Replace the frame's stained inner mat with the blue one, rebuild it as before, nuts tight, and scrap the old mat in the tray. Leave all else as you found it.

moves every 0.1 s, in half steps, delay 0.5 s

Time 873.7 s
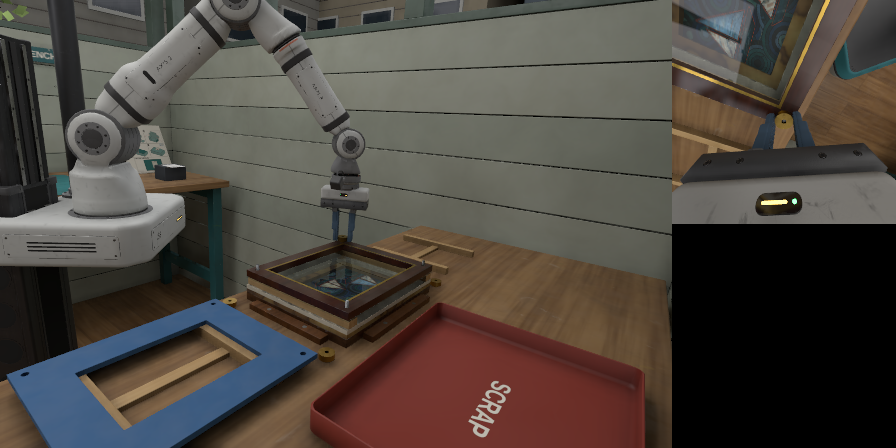C514 R507569481500600500400500507025e445441473

R500500500500376500500
R502500500500378500500
R502500500500376500500
R502498500500376500500
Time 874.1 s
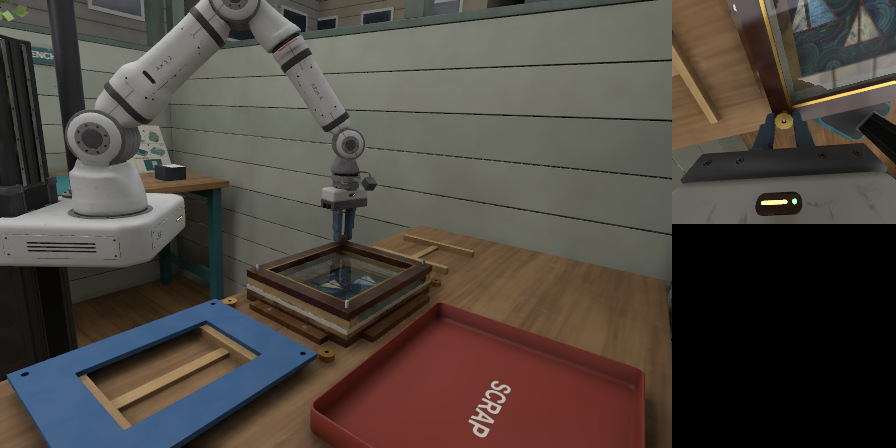C514 R507569481500600500432500427025e445441473

R502498500498376500500
R502500502500376498500
R500500502500376498500
R500500502500378498500
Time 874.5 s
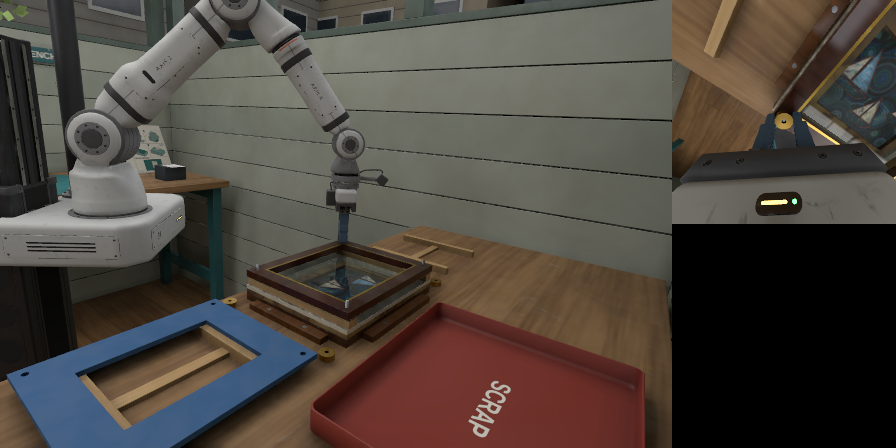C514 R506569481500600500514500401025e445441473

R500500502500376500500
R500500502500376500500
R500500502500376500500
R500500502500376500500
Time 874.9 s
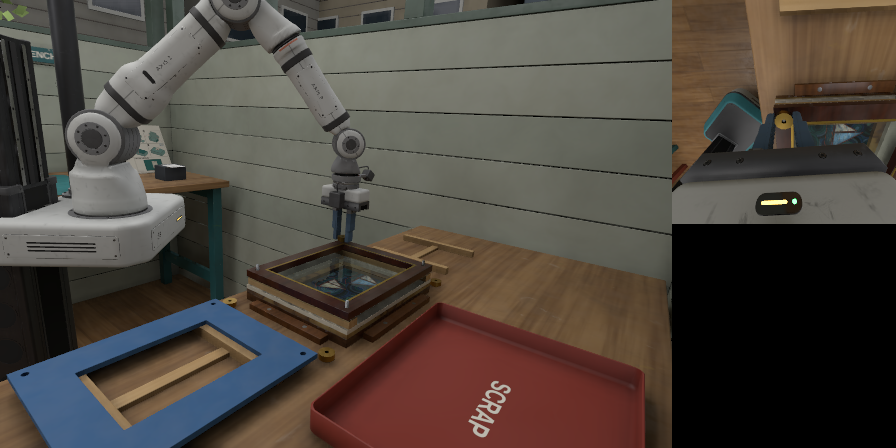C514 R507569480500600500592500460025e445441473

R500500502500376498500
R500500502500376498500
R500500502500384500500
R500500500500426500500
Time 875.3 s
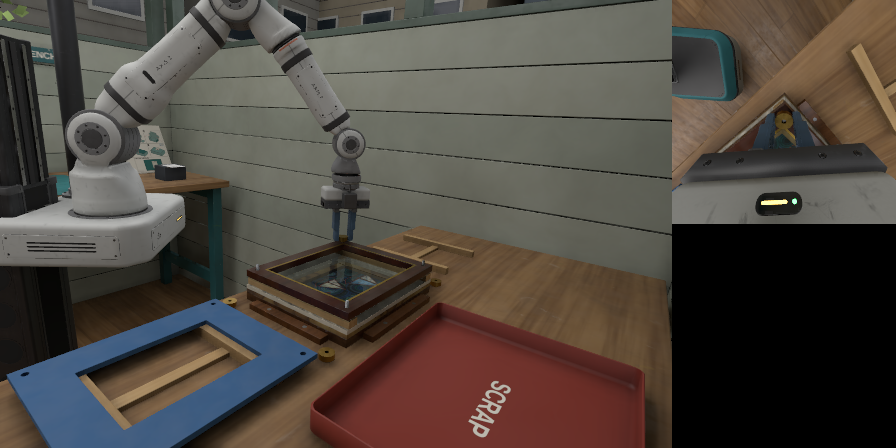C514 R507569481500600500589500546025e445441473

hold
hold
R500500500500500500500
R500500500500508500510
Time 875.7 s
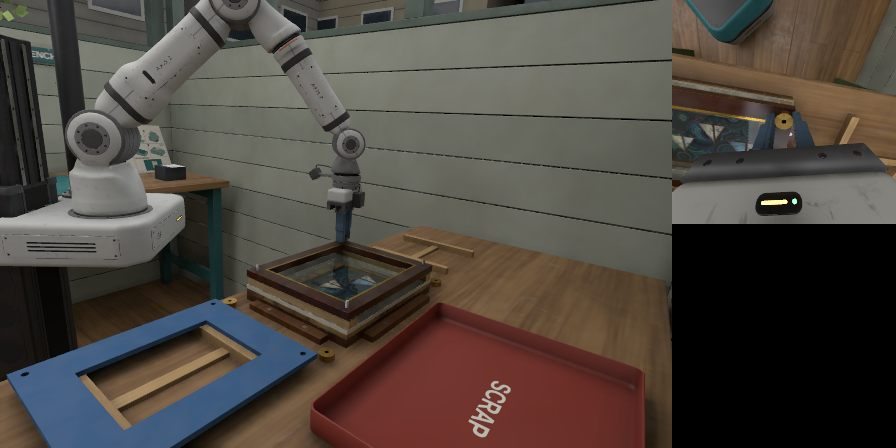C514 R507569481500600500521500598025e445441473

R500500500500550500506
R500500500500594500500
R500500500500618500500
R498500500500624500500
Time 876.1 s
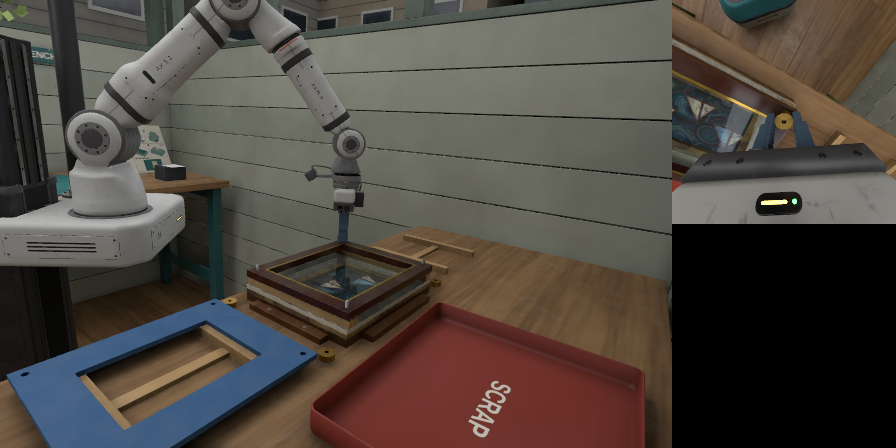C514 R507569481500600500509500600025e445441473

R498500500500624500500
R500498500500624500500
R500498500500624500500
R500500500500624500500
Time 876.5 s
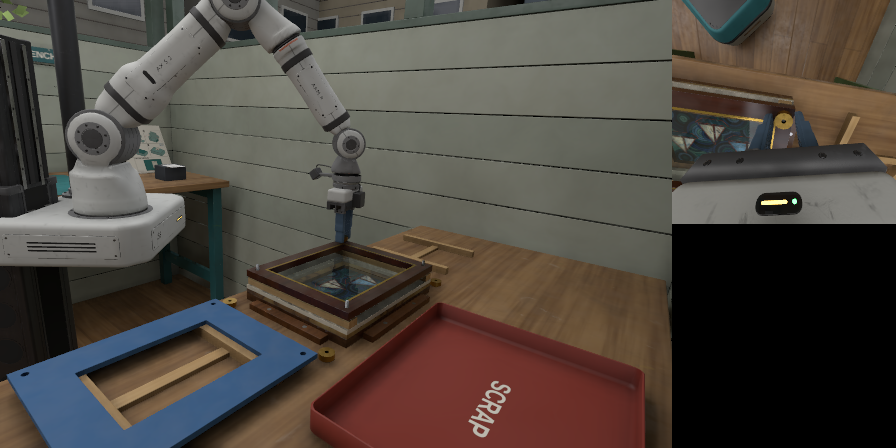C514 R507569481500600500561500579031e445441473

R500500500500622500500
R500500500502622500500
R500500500502624500500
R498500500500624500500
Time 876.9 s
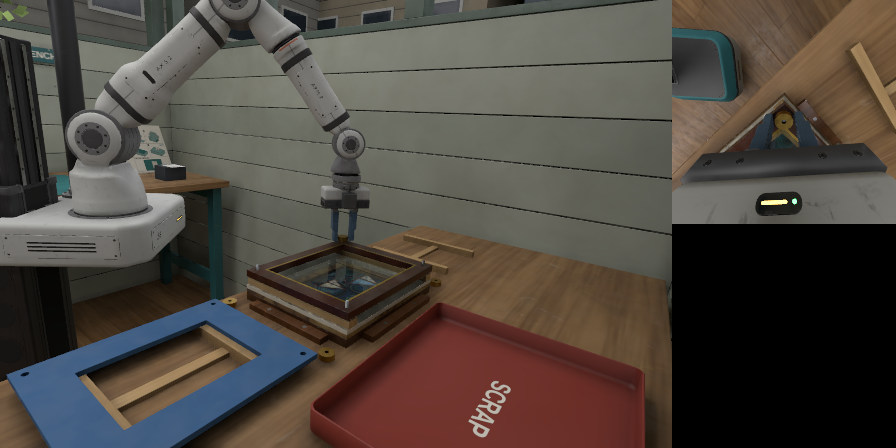C514 R507569481500600500599500513031e445441473

R500500500500624500500
R500500502500624500500
R500500500500624500500
R500500500502622500500
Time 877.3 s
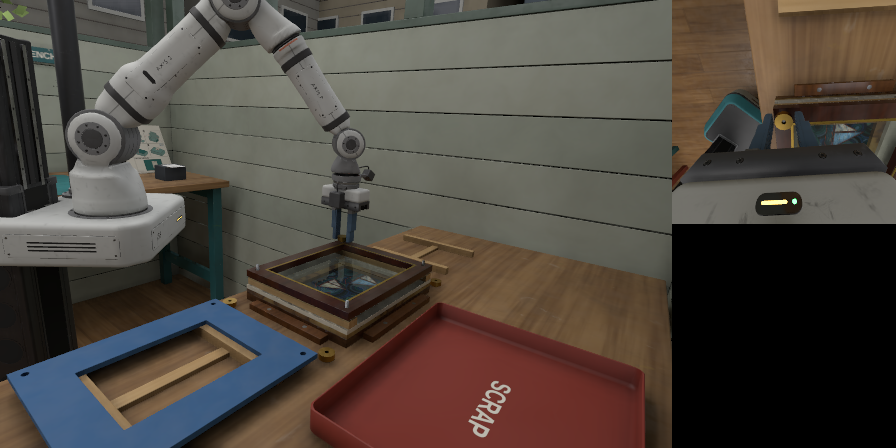C514 R507569481500600500572500431031e445441473

R500498500502624500500
R498498500500624500500
R500500500500624500500
R500500500500624500500
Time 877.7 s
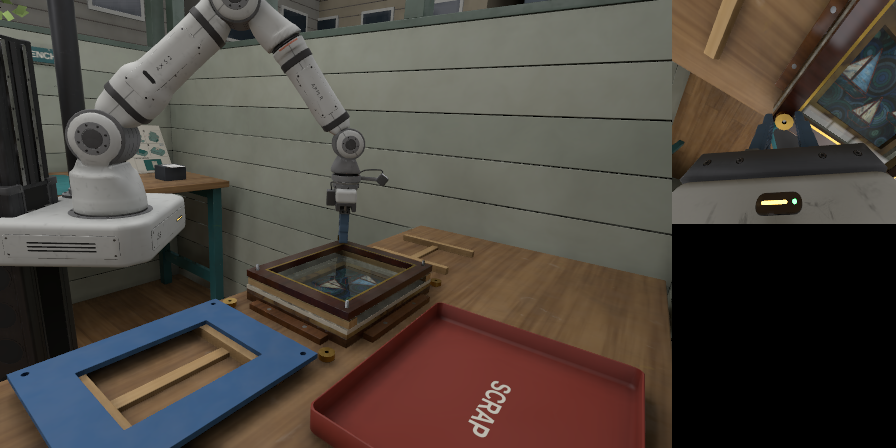C514 R507569481500600500480500402031e445441473

R500500498502624500500
R500500500500622500500
R500500500500622500500
R500500502500608500489
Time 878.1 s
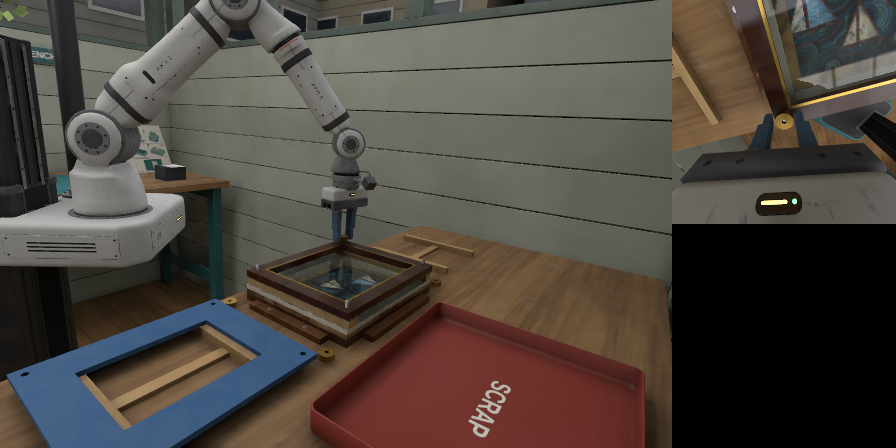C514 R507569481500600500417500445031e445441473

R498500500500526500500
R498498500500434500500
R500498500500386500500
R500498500500376500500
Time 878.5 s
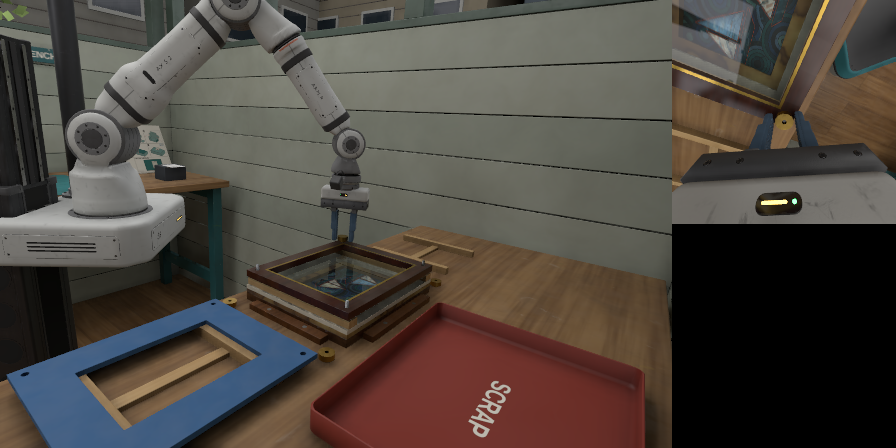C514 R507569481500600500405500530031e445441473

R500498500500376500500
R500498500500376500500
R500498500500376500500
R500498500500376500500
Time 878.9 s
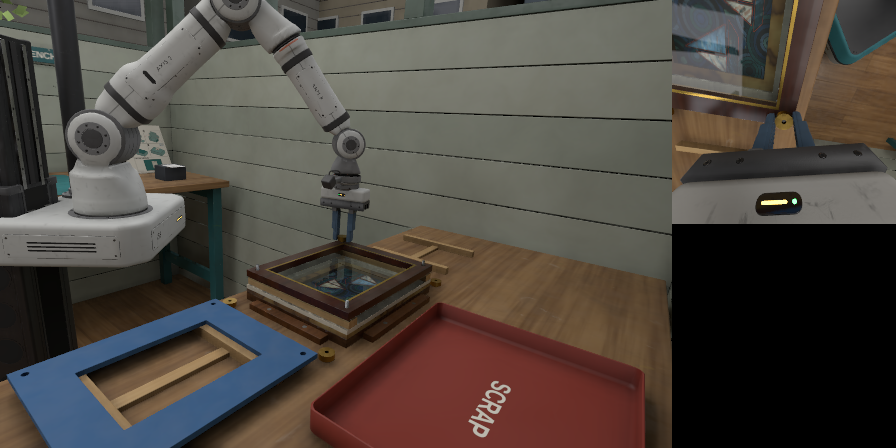C514 R507569481500600500405500530025e445441473

R500498500500376500500
R500498500500376500500
R500498500500376500500
R500498500500376500500
